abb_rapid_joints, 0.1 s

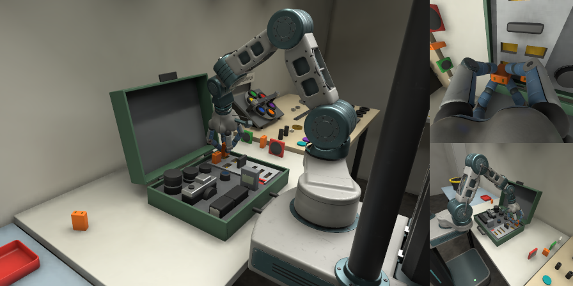R joints 69 -72 24 113 25 35 -60, 505 -258 102, 10 -34 -94, 69 70 -18, 29, tips 0 -24 156, 24 0 157, 0 24 156, -23 0 156. Torso joints 590. Base. Camera -92 680 563, 53 -76 -38, -81 -58 4
MoveAbsJ [68.9,-71.5,24.2,112.8,24.7,35.1,-60.3], vmax, fine, tool0;
g_MoveTo 29.1;
Set_thumb [0.0,-24.5,156.3];
Set_index [24.0,0.0,156.5];
Set_middle [0.0,23.6,156.2];
Set_ring [-23.1,0.0,156.3];
Set_torso [590.5];
Set_base [0.0,0.0,0.0];

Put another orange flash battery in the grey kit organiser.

MoveAbsJ [67.1,-70.0,25.8,110.8,26.1,37.9,-61.2], vmax, fine, tool0;
g_MoveTo 14.1;
Set_thumb [0.0,-16.9,153.2];
Set_index [11.0,-2.0,150.5];
Set_middle [0.0,12.2,150.5];
Set_ring [-11.1,-2.0,151.3];
Set_base [0.1,0.0,0.0];
